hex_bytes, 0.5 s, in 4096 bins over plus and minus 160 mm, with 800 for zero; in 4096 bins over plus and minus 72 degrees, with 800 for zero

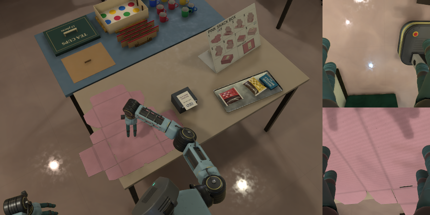R -204 1382 745, -14 98 11, 13 13 -98, 112, tips 19 -66 131, 19 66 131, -19 66 131, -19 -66 131. L -563 1282 233, 0 100 0, 89 0 46, 112, tips 19 66 131, 19 -66 131, -19 -66 131, -19 66 131. Base. Camera 2224, -2 85 52, 100 2 0

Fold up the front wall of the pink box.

9BC7F778374E873675000800800800800800800800800800800800800800800800800800800000800800800800800800800800800800800800800800800
